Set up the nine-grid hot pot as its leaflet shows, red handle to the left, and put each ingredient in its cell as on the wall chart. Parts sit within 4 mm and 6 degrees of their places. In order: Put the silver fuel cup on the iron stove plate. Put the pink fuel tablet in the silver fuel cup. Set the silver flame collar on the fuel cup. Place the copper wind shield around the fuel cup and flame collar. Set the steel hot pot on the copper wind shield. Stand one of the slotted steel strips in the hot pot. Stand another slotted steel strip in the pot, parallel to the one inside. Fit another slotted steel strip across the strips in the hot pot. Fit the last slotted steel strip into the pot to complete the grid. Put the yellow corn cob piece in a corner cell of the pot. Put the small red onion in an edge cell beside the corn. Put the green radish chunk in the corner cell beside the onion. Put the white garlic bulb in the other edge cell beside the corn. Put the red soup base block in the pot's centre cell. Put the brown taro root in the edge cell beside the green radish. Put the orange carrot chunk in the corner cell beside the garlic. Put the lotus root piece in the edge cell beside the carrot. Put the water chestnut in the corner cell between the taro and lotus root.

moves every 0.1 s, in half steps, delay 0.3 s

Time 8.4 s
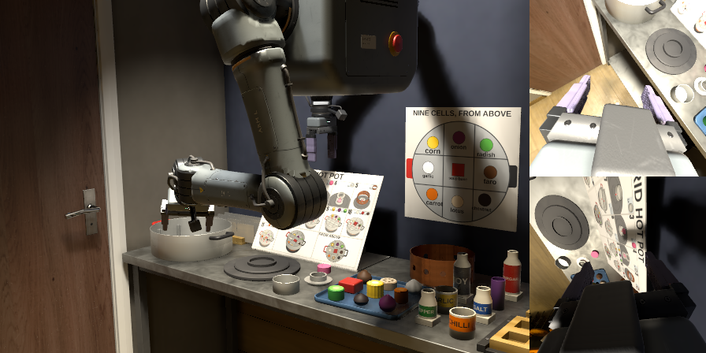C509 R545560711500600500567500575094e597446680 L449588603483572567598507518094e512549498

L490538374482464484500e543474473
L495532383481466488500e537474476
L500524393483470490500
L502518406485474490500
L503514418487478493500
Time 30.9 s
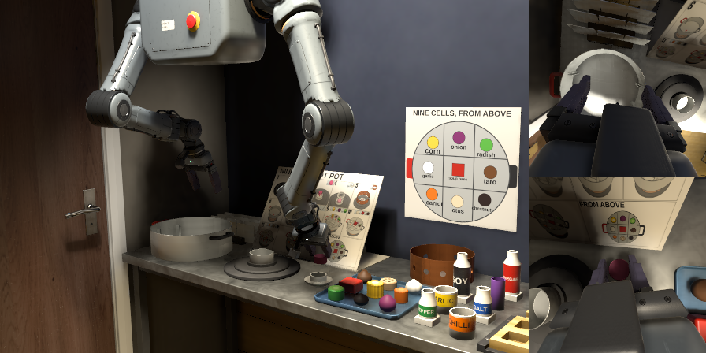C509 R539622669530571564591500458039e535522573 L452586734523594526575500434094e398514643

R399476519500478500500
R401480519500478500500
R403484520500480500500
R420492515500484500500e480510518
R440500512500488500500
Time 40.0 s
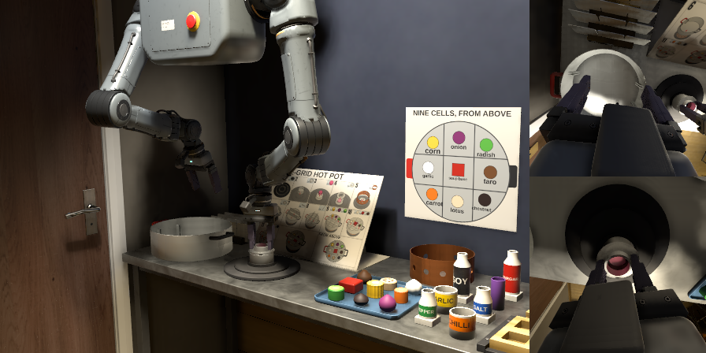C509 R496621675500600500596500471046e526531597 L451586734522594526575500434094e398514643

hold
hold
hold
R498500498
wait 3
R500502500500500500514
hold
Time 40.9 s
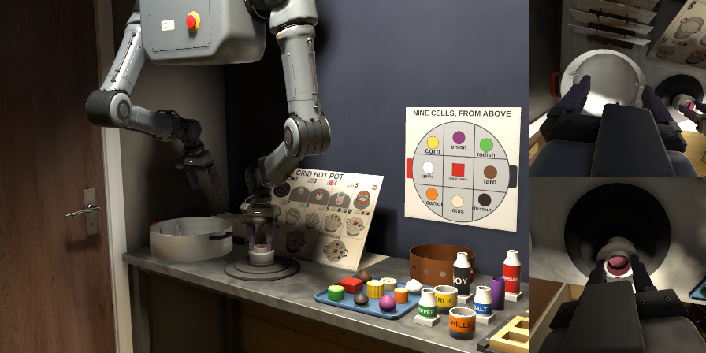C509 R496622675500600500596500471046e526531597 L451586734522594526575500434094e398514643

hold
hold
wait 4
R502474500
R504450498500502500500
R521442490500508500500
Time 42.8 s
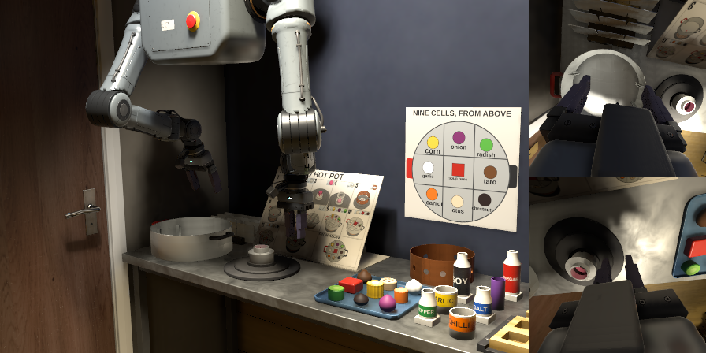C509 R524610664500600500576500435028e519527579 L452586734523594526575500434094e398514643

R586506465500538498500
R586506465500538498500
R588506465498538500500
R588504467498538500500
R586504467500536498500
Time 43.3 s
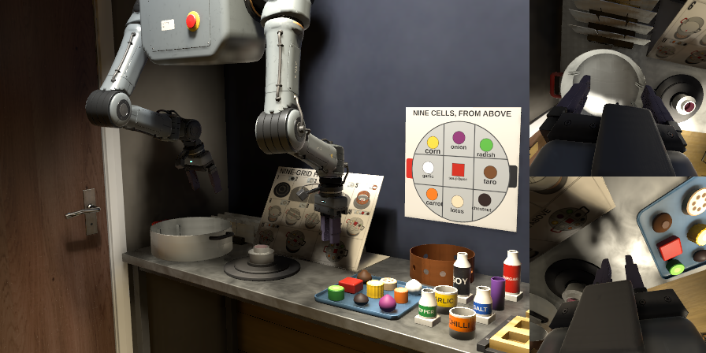C509 R548612655500600501548501412028e509527580 L451586734522594526575500434094e398514643

R586506465500536498500
R588506467500538500500
R588504467500538500500
R586504467498536498500
R588506465498536498500
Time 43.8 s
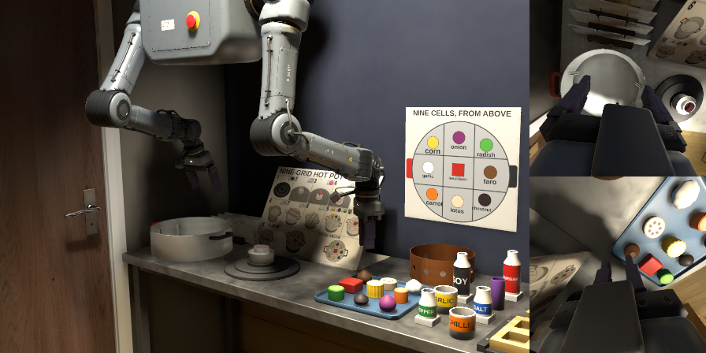C509 R572614645500600500514500401028e508529590 L451586734522594526575500434094e398514643

R588504465500538500500
R586504467500538500500
R584504469498536500500
R571504474498530498500
R553502480500522498500
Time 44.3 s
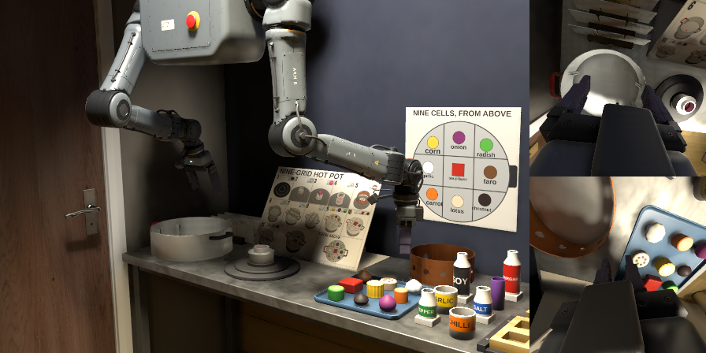C509 R594615637500600500481500402028e519531601 L451586734522594526575500434094e398514643

R525502489500512500500
hold
hold
hold
hold
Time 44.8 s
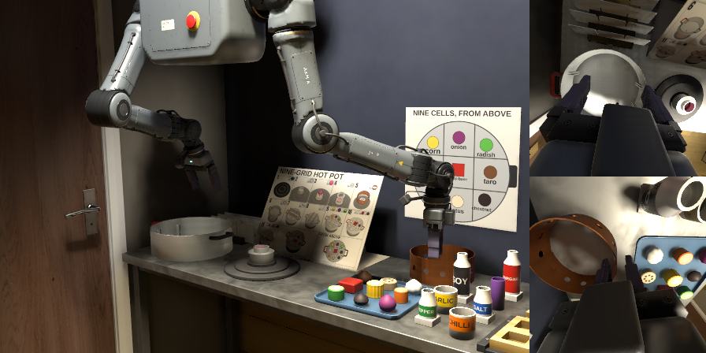C509 R612616630500600500455500411028e532530605 L451586734522594526575500434094e398514643

hold
hold
R500500502
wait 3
R502516502
R504534504
R504546502e528494497
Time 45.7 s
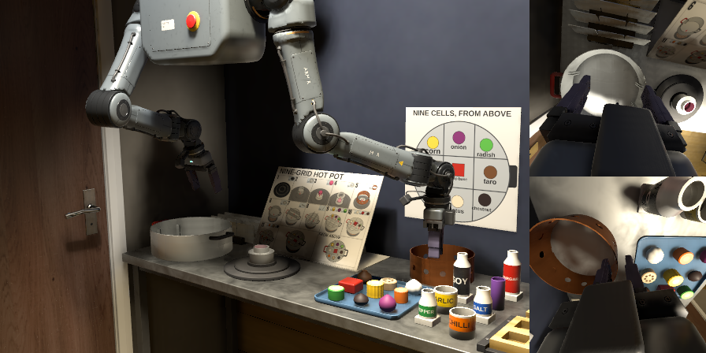C509 R613616630500600500455500411028e532530605 L451586734522594526575500434094e398514643

R502550500
R500542500
R500528500
R498514500
hold
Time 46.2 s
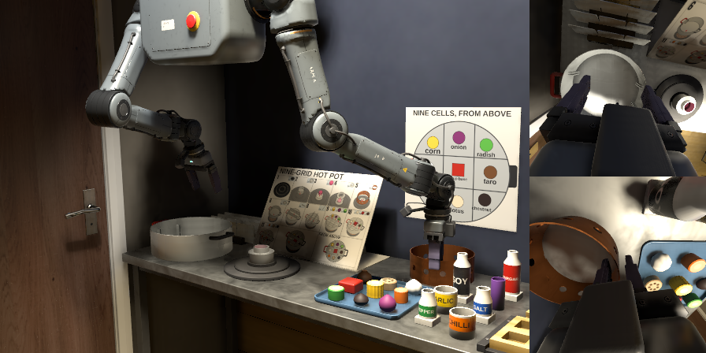C509 R613625630500600500455500411028e537529605 L452586734522594526575500434094e398514643

R500500500
R500500500500500500472
hold
hold
hold
hold
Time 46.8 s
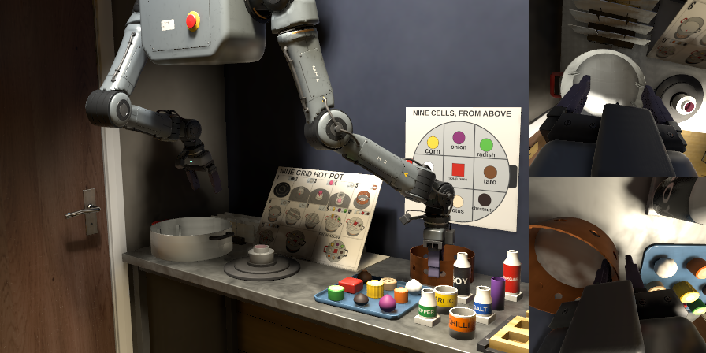C509 R613629630500600500455500411028e539529606 L451586734522594526575500434094e398514643

hold
hold
hold
R498476500
R494454497500498500500
R477446489502490498500
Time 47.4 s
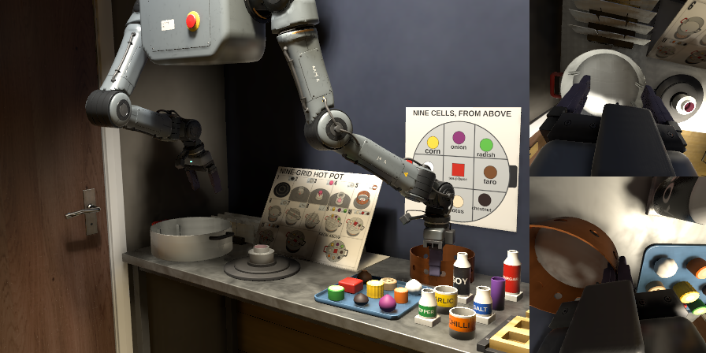C509 R613629630500600500455500411007e539529606 L451586734522594526575500434094e398514643

R452448479502482498500
R425462472500476500500
R411476470502470500500
R402482473502468500500
R400482479502468500500
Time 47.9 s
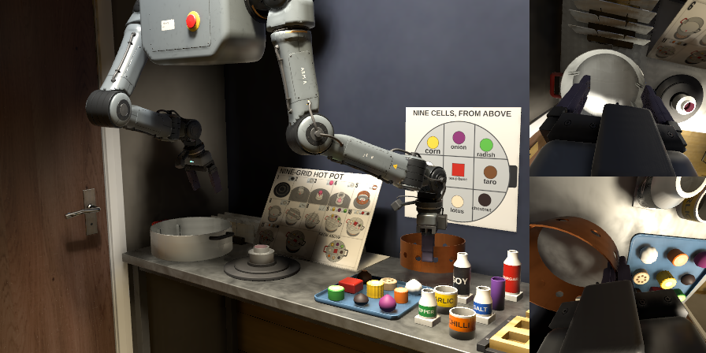C509 R605618627500600499464499407007e528531602 L451586734522594526575500434094e398514643

R399482489502468500500
R400484495502468500500
R399486501502466500500e434472442
R398488509502466500500e447466434
R401488519502468500500
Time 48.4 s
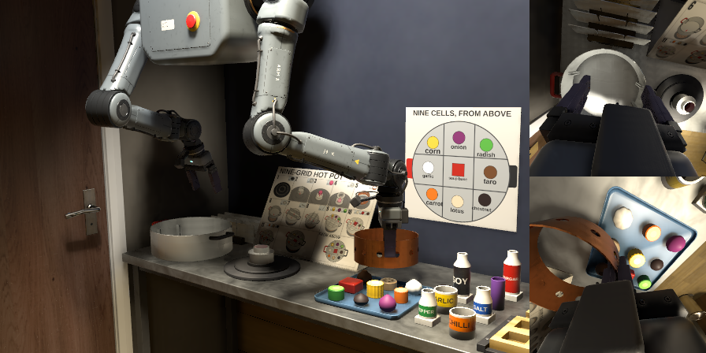C509 R577613622500600499494499400007e502529591 L451586734522594526575500434094e398514643

R404488532504468500500
R405488542504466500500
R406488548502466502500
R411488559502466502500
R416488565504466502500
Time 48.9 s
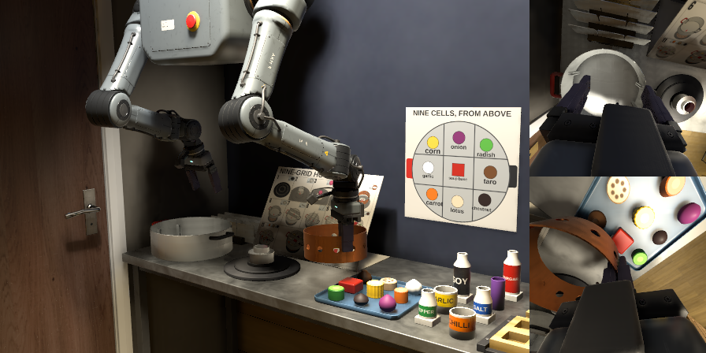C509 R550609626501600499526499403007e491519571 L451586734522594526575500434094e398514643

R420492570504466502500
R423494576504466502500
R429496581502468502500
R435496579502468502500
R448496569504474502500
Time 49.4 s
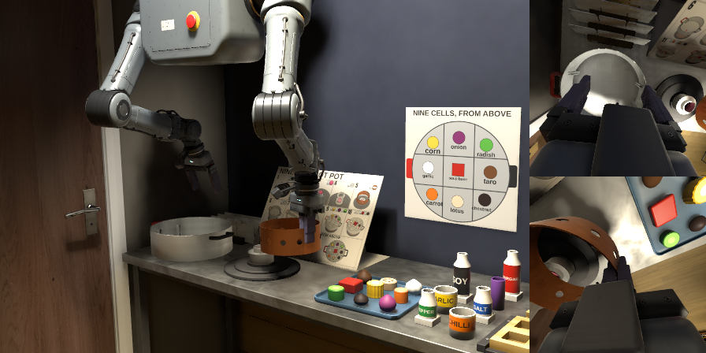C509 R526607643501600499556499417007e508517560 L451586734522594526575500434094e398514643

R462496552504480502500
R479498528
R493498511
hold
hold
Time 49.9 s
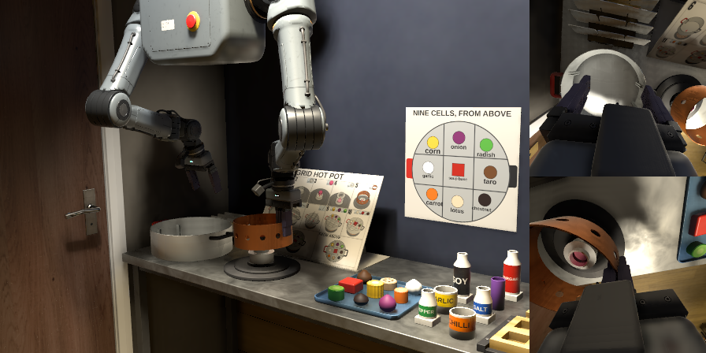C509 R513607660501600500574499433007e521525574 L451586734522594526575500434094e398514643

R498512502503500506500
R498528502505500509500
R496548500
R500560500
R500554502
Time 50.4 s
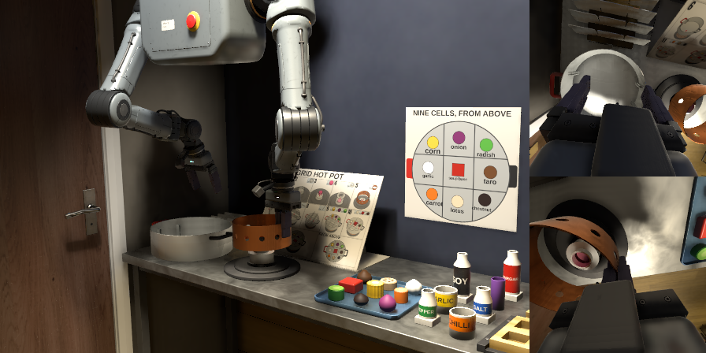C509 R512609661499600500574501433007e519525575 L452586734522594526575500434094e398514643

R500542502
R498532500
R500520502e507504509
R500508502e508502505
hold
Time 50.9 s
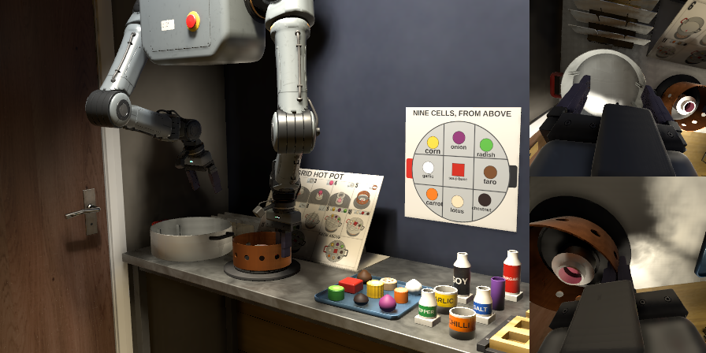C509 R512624660498600501574502433007e517527579 L451586734522594526575500434094e398514643

hold
hold
R498500500500500500519
hold
hold
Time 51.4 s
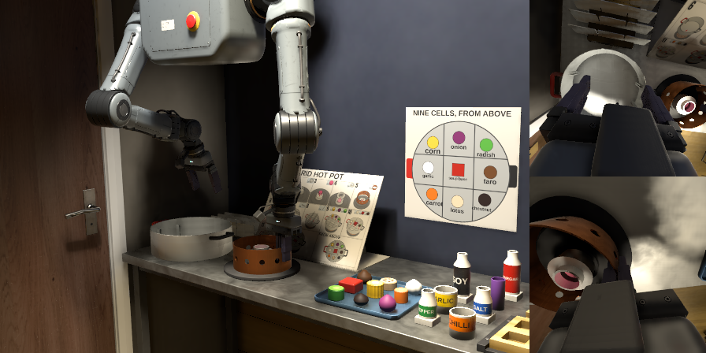C509 R512626661498600501574502433007e519527580 L451586734522594526575500434094e398514643

hold
hold
hold
hold
hold
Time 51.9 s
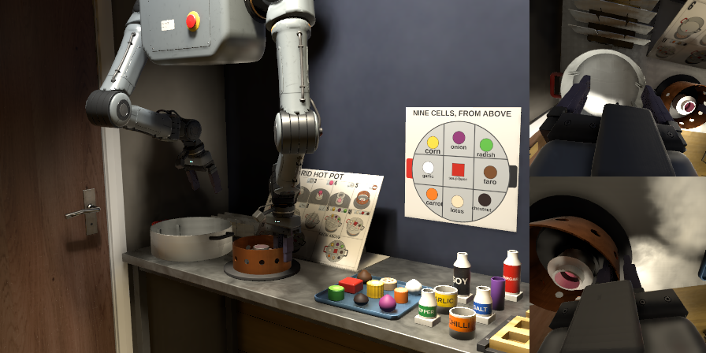C509 R512626661499600501574502433026e519527581 L451586734522594526575500434094e398514643

R500478500 L483508508500500504460
R500454502 L464520516497500510460
R498432502 L445530526495498513460
R493422505500498500497 L430536533494498517500
R480434520502500502500 L424540536494500521460
R460454536 L421542540494500521460
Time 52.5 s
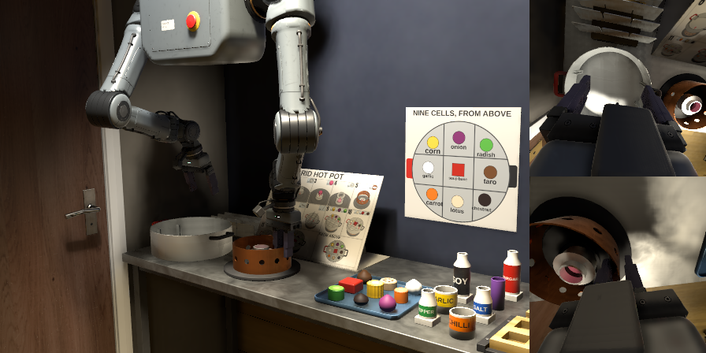C509 R512621661498600502574502433026e518527578 L448588736519595525575502434094e397515644

R442478554502500502500 L419540539494498519463
R433496563504500504500 L419540537494498521500
R426506566504500504500 L422540536494498521500
R422506568504498504500 L426538534494498519500
R424504570506500505500 L440530530494500515500
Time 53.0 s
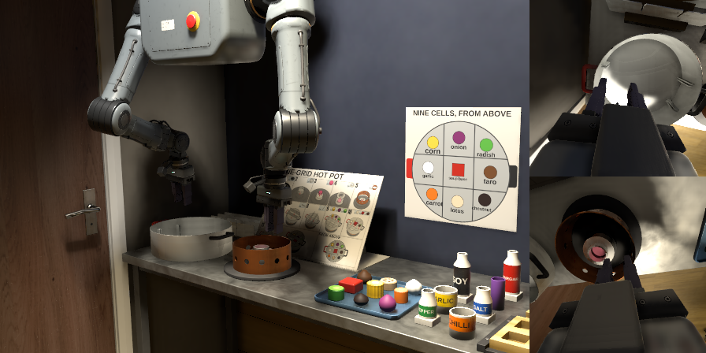C509 R504606668497600503574504433023e518527580 L427599746502598519575512435033e395519655

R424504568506500505500 L456520519497500512500
R426506566504500504500 L477510510
R429504565504500504500 L494504503500500502500
R442502554504500504500
R458502538
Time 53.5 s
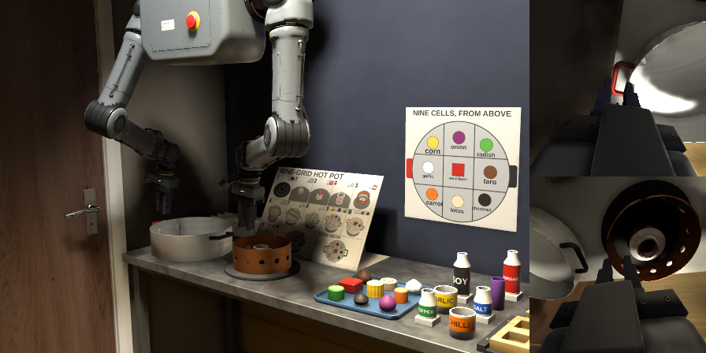C509 R483608687493599507574510434023e513531599 L409608754485598514573520435024e388521668

R478502520502500502500
L500500498
L500500498
hold
R500502500 L500502500
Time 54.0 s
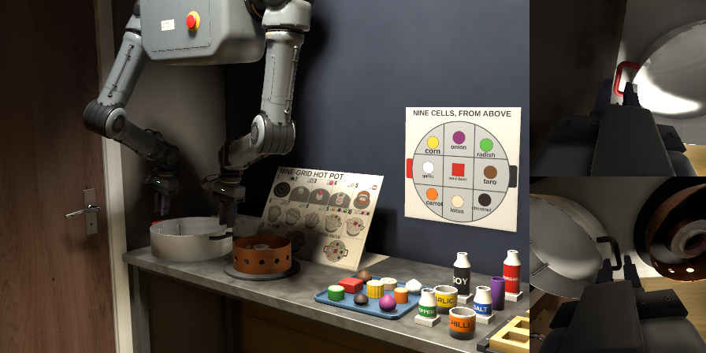C509 R469609700490599509574514434023e505531613 L408608755484598514573521435024e388521669

R498512500 L498512500
R496524502 L494524501
R496530504 L491530505500498500500
R496534504 L493532505
R498532502 L496532504
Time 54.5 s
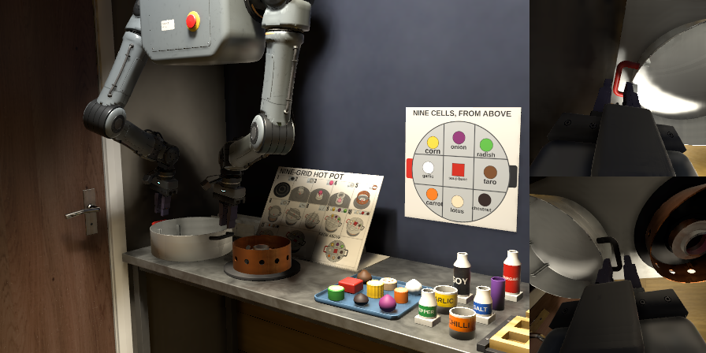C509 R469610699490599509574514434023e505531613 L408610754485598514573521435024e388521669

R498526502 L496528504
R500516502 L498516504
hold
hold
R500500500500500500477 L500500498500500500476
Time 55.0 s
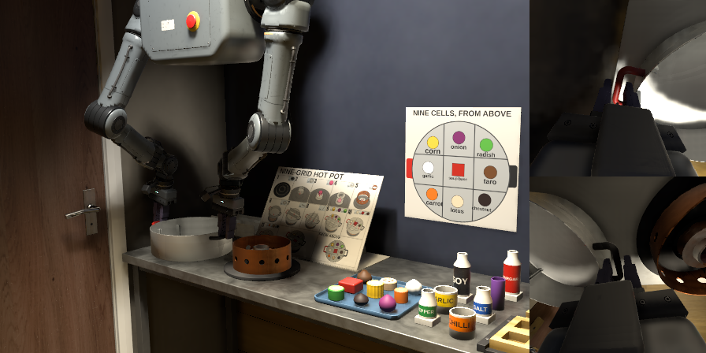C509 R468617700490599509574514434023e503530616 L406617755484598514573521435024e387522673

hold
hold
hold
hold
hold
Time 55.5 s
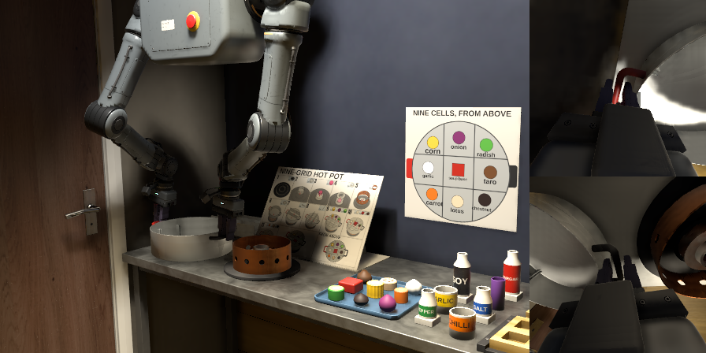C509 R468619700490599509574514434023e503530617 L406619755485598514573521435014e387522674

R500500500500500500500
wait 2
R500482500 L500482500
R504462498 L504462498
R519448496 L520448498
R537444492 L539444492
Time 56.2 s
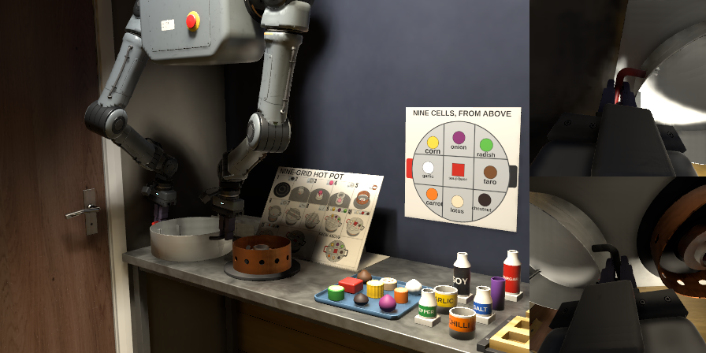C509 R468619700490599509574513434013e503530617 L406619755485598514573521435014e387522674

R560436482 L560442482
R571436474 L571440476
R572444470 L573444472
R570452467 L572452470
R573466460 L575466462
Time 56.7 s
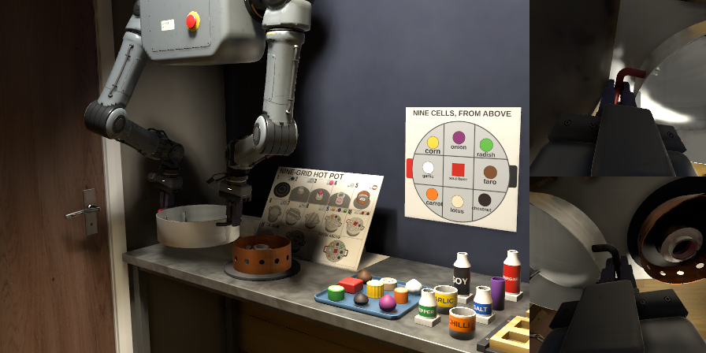C509 R476606698491599509574513434013e508531609 L414606753485598513573520435014e389521668

R578480450 L580480452
R577488440 L579488442
R575490436 L577490438
R572492431 L574492432500500500500
R566492427 L568494427
